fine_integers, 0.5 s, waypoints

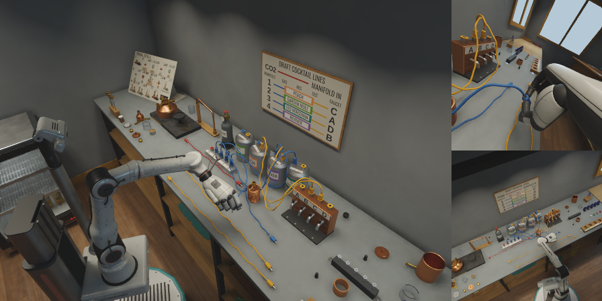R 648 40 934, 32 -15 -94, 40 -88 28, 4, tips 24 49 155, 25 83 157, 9 65 88, -14 61 78, -32 60 71. Base. Camera 461 -920 2029, 13 78 -61, 98 -21 -6
64799,4004,93378,28147,6544,4094,353,2426,4902,15480,2536,8303,15714,942,6466,8788,-1438,6130,7800,-3181,5993,7087,0,0,0

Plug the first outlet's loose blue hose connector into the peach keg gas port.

64821,3983,98593,28150,6554,4086,0,2626,6122,14963,2750,7110,15110,944,6463,8887,-1456,6121,7800,-3110,6039,7130,-12,-23,-1
